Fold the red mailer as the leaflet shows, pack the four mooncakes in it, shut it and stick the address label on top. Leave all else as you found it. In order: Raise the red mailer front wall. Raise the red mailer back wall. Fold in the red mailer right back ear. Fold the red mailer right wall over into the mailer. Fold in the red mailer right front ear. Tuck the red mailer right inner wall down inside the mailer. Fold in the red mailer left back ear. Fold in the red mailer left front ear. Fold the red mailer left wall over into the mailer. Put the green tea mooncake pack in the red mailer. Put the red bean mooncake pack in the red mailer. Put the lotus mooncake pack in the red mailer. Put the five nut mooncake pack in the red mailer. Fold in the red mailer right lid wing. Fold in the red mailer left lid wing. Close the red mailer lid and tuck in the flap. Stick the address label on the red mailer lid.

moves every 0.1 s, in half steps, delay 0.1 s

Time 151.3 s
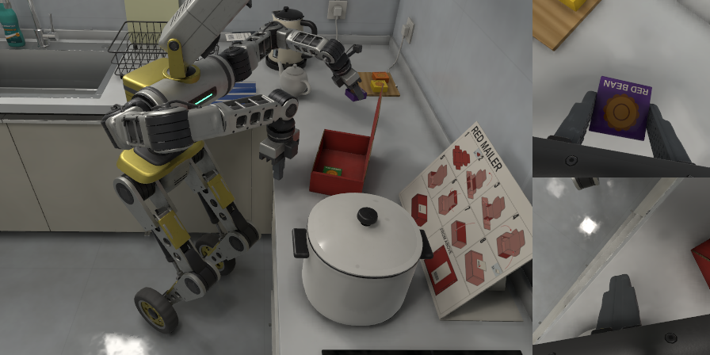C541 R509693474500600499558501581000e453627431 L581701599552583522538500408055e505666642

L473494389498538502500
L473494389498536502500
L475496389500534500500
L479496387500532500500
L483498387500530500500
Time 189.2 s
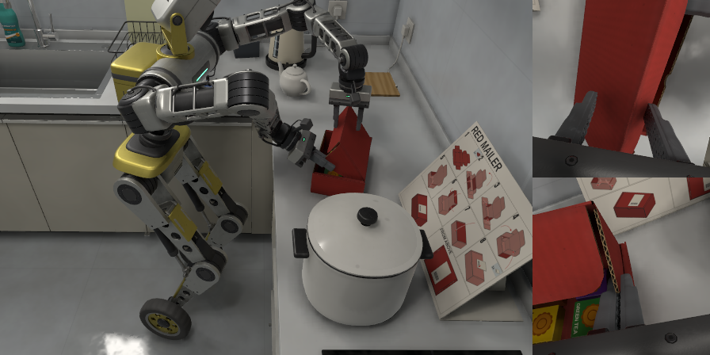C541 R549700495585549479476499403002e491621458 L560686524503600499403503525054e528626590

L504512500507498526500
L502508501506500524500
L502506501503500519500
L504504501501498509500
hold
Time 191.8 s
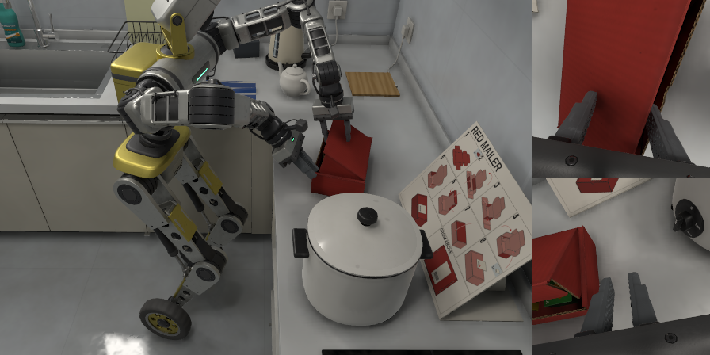C541 R534694481569570482474500403018e474616435 L555698524527596493407528525054e527626596

L495526502493500480500
L499516502496500490500
L499508502
hold
hold
L494508504505500515511
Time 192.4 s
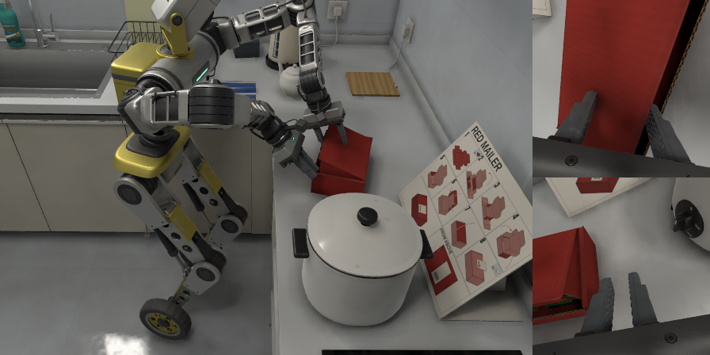C541 R535694481569570482474500403018e474616435 L554702525540591489412541523055e527626598

L487512506508500529500
L485512505509500536500
L490510504511498539500
L494510504511498539500
L497510503509500536500
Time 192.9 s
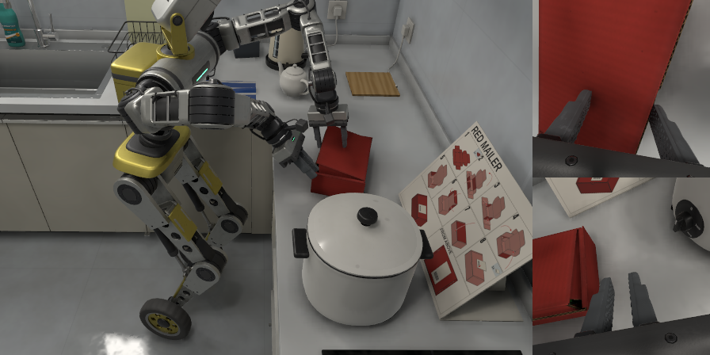C541 R535694481569570482474500403018e474616435 L551703525518598495405518525066e528629596

L497510503507500531500
L497512501506500522500
L499514502504500512500
L499514502502498507500
L499512502
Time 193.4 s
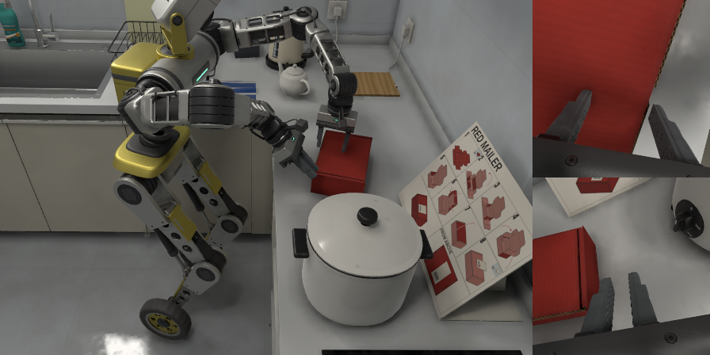C541 R535694481569570482474500403018e474616435 L551706525495600502404494526066e529634591

hold
hold
E509498
E532494
E564487
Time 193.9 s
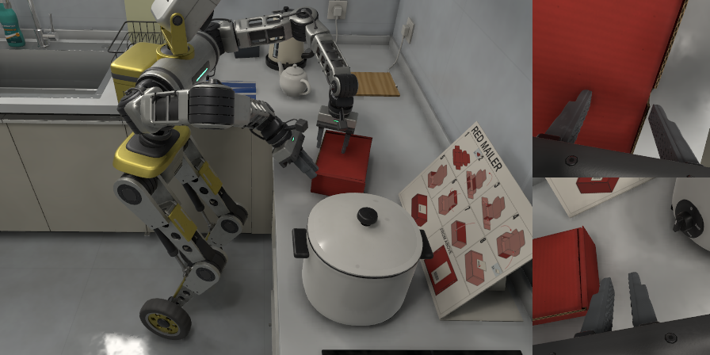C541 R534694481569570482474500403018e474616435 L551706525494600502404494526066e530635590

E595481
E615478
E617478
E602481
E570487
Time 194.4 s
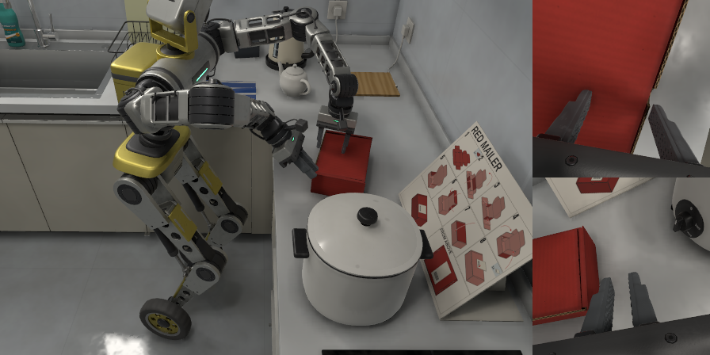C541 R534694481569570482474500403018e474616435 L551706525494600502404494526066e530635590

hold
hold
hold
L499508503501500502500
hold
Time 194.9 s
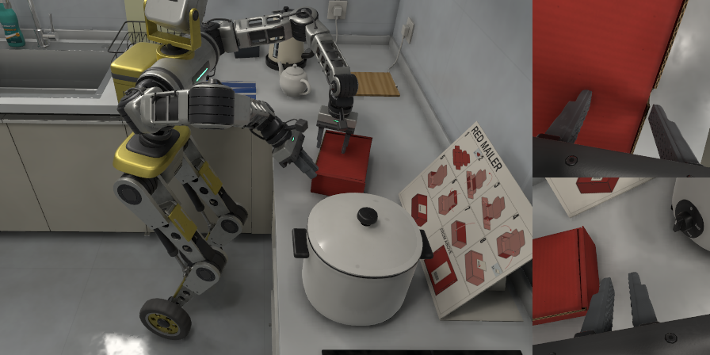C541 R534694481569570482474500403018e474616435 L551706525494600502404494526066e530635590

hold
R501502502501500502516 L499502503
R497506513509496505500 L499478503
R493510526517492507500 L499450503
R489514537523488511500 L498424510497500499500
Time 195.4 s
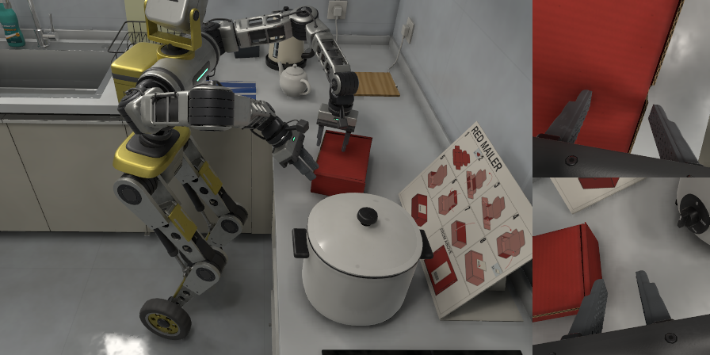C541 R534695483567573487476504403034e474616434 L551703526494600502404493526066e529634591

R486514545528484515500 L497416526494500496500e485454541
R486510547529484514500 L494428552490502494500
R486506547530484512500 L490448574486502489500
R486500549530484512500e488510484 L489464586482502487500
R486494549532484511500e489508487 L489470590482502487500
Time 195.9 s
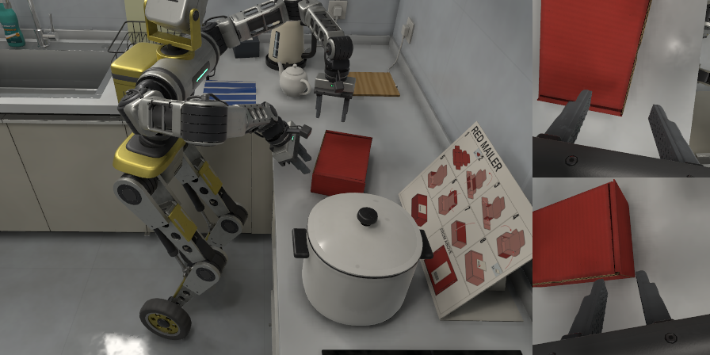C541 R530698495558580516488528405034e471621429 L549685539501600492404503527066e524625607

R487488546534484510500e487506487 L489474590482502487500
R486484545533486508500 L488474589483504488500
R486478545532486506500 L487474587483504488500
R487472542533486504500 L490476583485502487500
R492466538534488501500 L491482567488502490500
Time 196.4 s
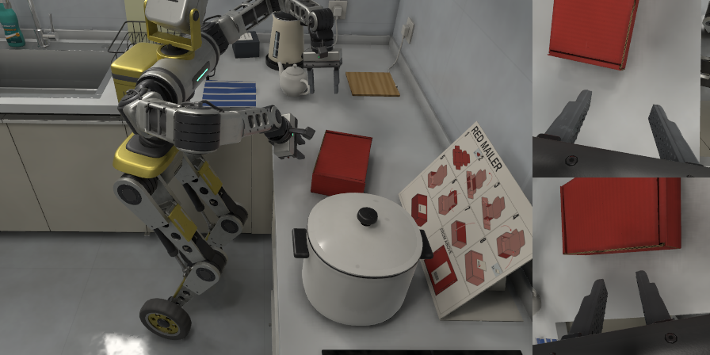C541 R527693508547574548498555417034e467623425 L546677563513596475406520528066e508630638

R496460533536490500500 L494486547490502494500
R503454528537494497500 L496494524
R509448522536496496500 L499500507
R517446512536502491500
R526444503532508488500
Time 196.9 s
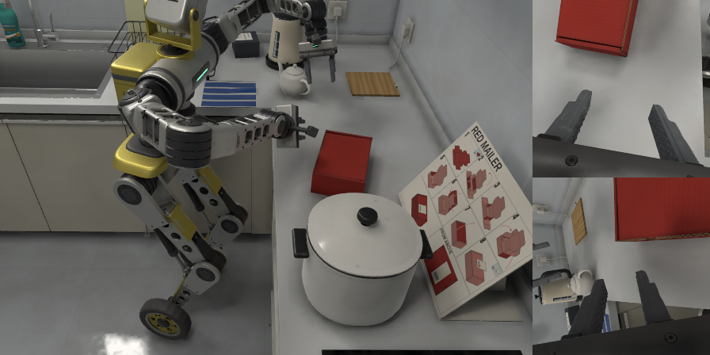C541 R527680516545552573504580440034e463628420 L545675572517594469407526528066e497636649

R527450496528510488500e489492496
R530458488524514490500e495442518
R534462479520518490500e498424528
R543462465517524489500e495442522
R548468449515530490500e492468511
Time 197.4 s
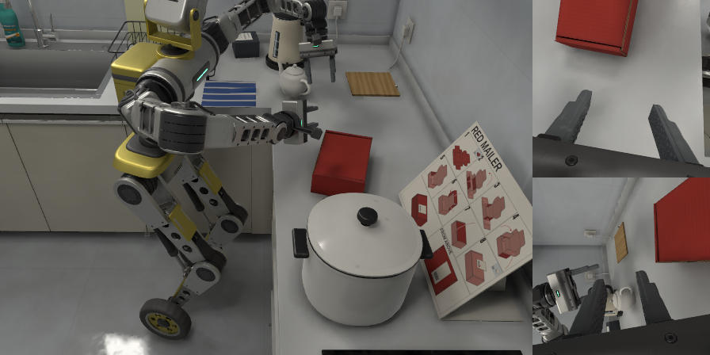C541 R536668512559529575507591460034e461621422 L545675572517594470407526527066e497636649

R550478439510534493500e489480505 L500500500
R549486433504536496500e491482504
R545494429502536499500e491482504
R541502424500536500500e493484504
R533510423497536504500e493488504
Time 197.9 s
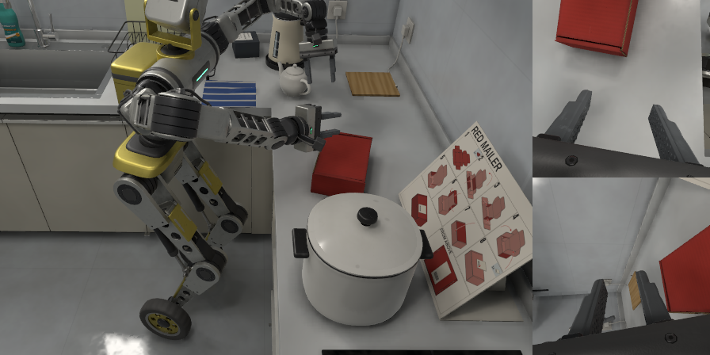C541 R549663494582521554499594465034e458615423 L545675572517594470407526527066e497636649

R526512431496532506500e495490503
R518514446496524506500e496494502
R511510463496516504500e498496501
R505504482
R502500495500504500500
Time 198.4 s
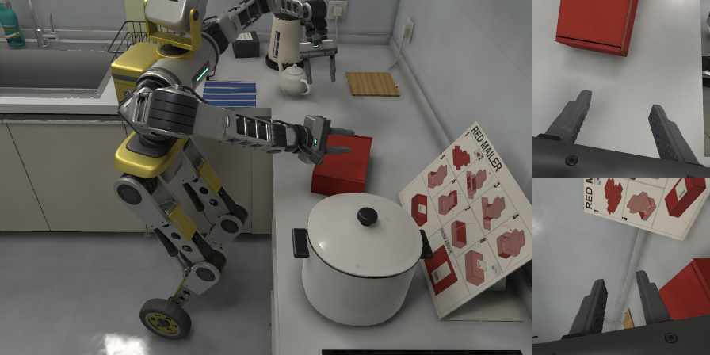C541 R554666479591526533487592463034e457613424 L545675572517594470407526527066e497636649

hold
hold
hold
B500500504
B500500511
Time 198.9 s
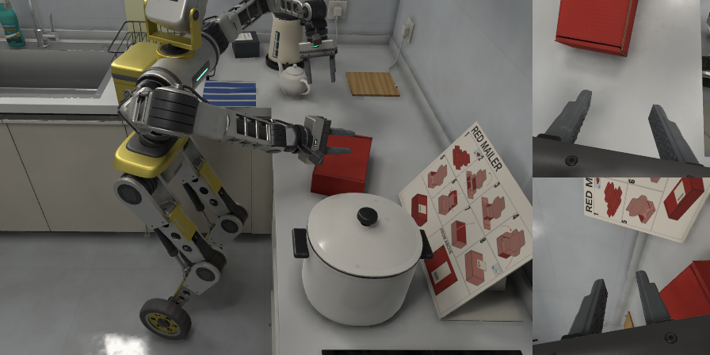C541 R555666479591526532487592463034e457613424 L545675572517594470407526527066e497636649

B500500517
B500500523
B500500528
R501500502500498500500 B500500534
L499500503 B500500540
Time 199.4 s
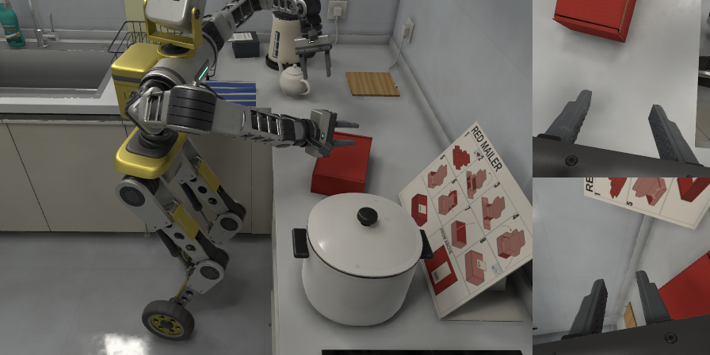C541 R559666490588526540490592462034e465613426 L541675582519594471405526520066e489636653

B500500545
B500500550
B500500555
L500500500500498500500 B500500560
R498500502 B500500564
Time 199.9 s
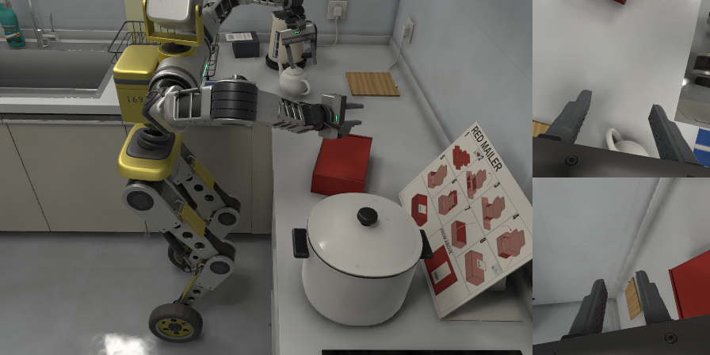C541 R566666516578526556498592461034e485613434 L531675603525594475403526501066e467636663

B500500567
B500500570
B500500574
B500500577
B500500579
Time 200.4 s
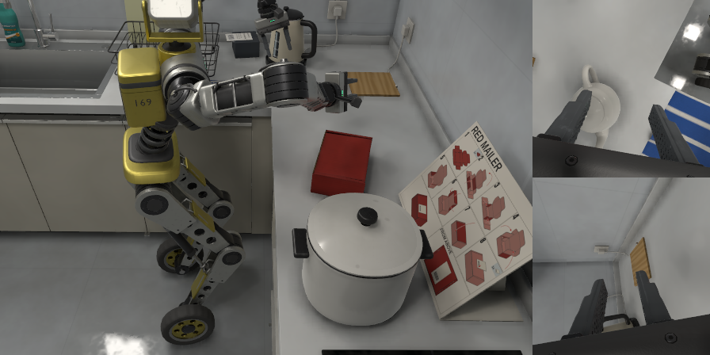C541 R567666554560526575508592462034e510613453 L510675628530594483407526474066e433636668

R500500500 B500500581
B500500582
B500500583
L498500499 B500500583
B500500584
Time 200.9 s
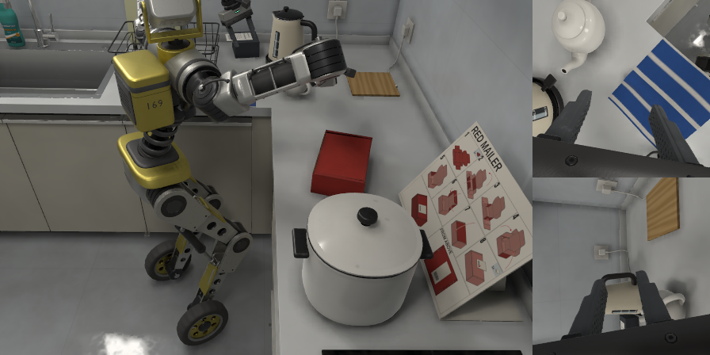C541 R555666596534526590520592466034e532613482 L478675649534594493419526447066e393636663

B500500583
B500500582
B500500581
B500500580
B500500577
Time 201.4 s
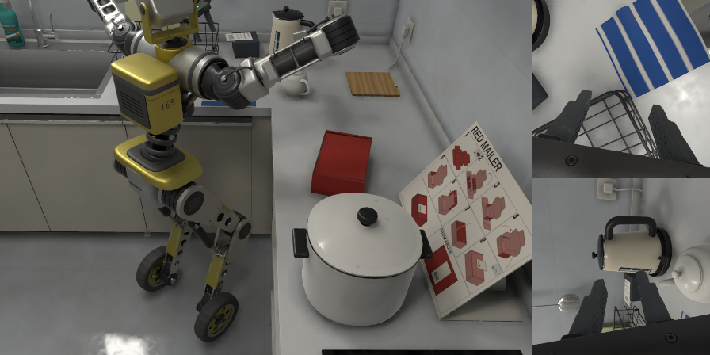C541 R530666633504526596529592474034e545613518 L440675658535594504440526424066e355636645

B500500574
B500500572
B500500569
B500500565
L501500502 B500500560
